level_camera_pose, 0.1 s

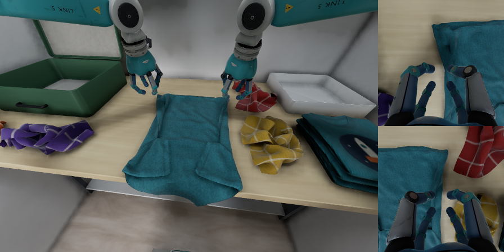R 145 215 407, 3 96 26, 62 19 -76, 36, tips 0 -25 123, 24 0 123, 0 24 123, -25 0 123. L -137 216 440, 2 97 26, 78 -18 60, 36, tips 0 25 124, 25 0 123, 0 -25 123, -25 0 123. Base. Head 5 42. Camera 1127, 0 67 74, 100 0 0
R536554352503596526562519424036t500500500i500500500m500500500r500500500 L466554360502597526578482560036t500500500i500500500m500500500r500500500 B500500500 E500500

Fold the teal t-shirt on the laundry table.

R536560352503596526562519424036t500501500 L466561360502597526578482560036 E500499
